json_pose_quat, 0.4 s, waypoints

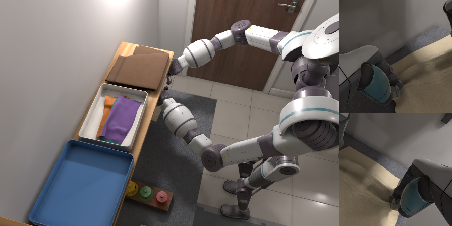R 761 -299 32, 6 4 -100, 100 -4 6, 0, tips 20 47 152, 28 58 153, 6 56 152. L 772 -111 38, 7 -4 -100, -100 4 -7, 0, tips 20 -47 151, 30 -58 153, 7 -55 151. Base. Camera 420 898 1522, 10 -57 -82, -97 -23 4
{"right": {"position": [0.761, -0.299, 0.032], "rotation": [0.007, 0.720, 0.693, 0.037], "gripper": 0.000, "thumb": [0.020, 0.047, 0.152], "index": [0.028, 0.058, 0.153], "middle": [0.006, 0.056, 0.152]}, "left": {"position": [0.772, -0.111, 0.038], "rotation": [0.010, -0.691, 0.721, -0.038], "gripper": 0.000, "thumb": [0.020, -0.047, 0.151], "index": [0.030, -0.058, 0.153], "middle": [0.007, -0.055, 0.151]}, "base": [0.000, 0.000, 0.000]}

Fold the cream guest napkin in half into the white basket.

{"right": {"position": [0.761, -0.299, 0.042], "rotation": [0.032, 0.718, 0.692, 0.061], "thumb": [0.024, 0.072, 0.142], "index": [0.028, 0.044, 0.145], "middle": [0.007, 0.055, 0.150]}, "left": {"position": [0.770, -0.111, 0.048], "rotation": [0.033, -0.689, 0.721, -0.066], "thumb": [0.025, -0.071, 0.141], "index": [0.029, -0.041, 0.145], "middle": [0.006, -0.051, 0.149]}}
